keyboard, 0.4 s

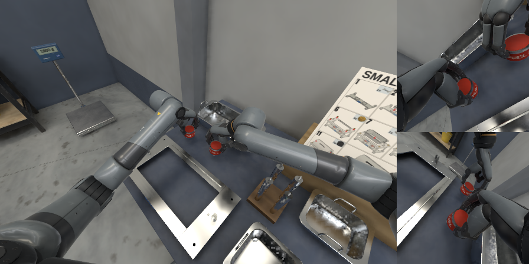R 77 512 423, -1 100 0, -69 -1 73, 46, tips 17 16 124, 26 79 125, 6 78 124, -14 43 56. L -43 516 527, -1 100 1, -72 0 -69, 47, tips 17 -16 124, 26 -78 125, 6 -79 124, -13 -42 57. Base. Camera 603, 0 71 70, 100 0 0

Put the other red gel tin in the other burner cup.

R> r95 x15 L> a18 r80 s25 q4 x15 thumb -1 -4 -1 index 0 2 0 middle 0 1 0 ring 0 -1 -1
